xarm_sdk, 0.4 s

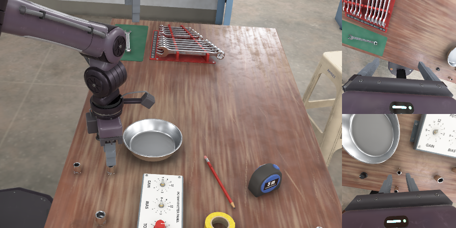R 376 -340 62, 0 0 -100, 0 -100 0, 38. L 504 87 221, 0 0 -100, 0 -100 0, 110. Camera 296 -1081 738, 23 77 -60, 97 -25 5
right.set_servo_cartesian([375.9, -340.0, 62.1, -179.9, -0.2, 0.1])
right.set_gripper_position(292)
left.set_servo_cartesian([504.3, 86.7, 220.6, -179.9, 0.1, 0.0])
left.set_gripper_position(850)

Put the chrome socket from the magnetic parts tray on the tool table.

right.set_servo_cartesian([376.2, -340.9, 122.7, -180.1, -0.1, 0.1])
right.set_gripper_position(610)
left.set_servo_cartesian([503.9, 86.9, 220.7, -179.9, 0.0, 0.0])
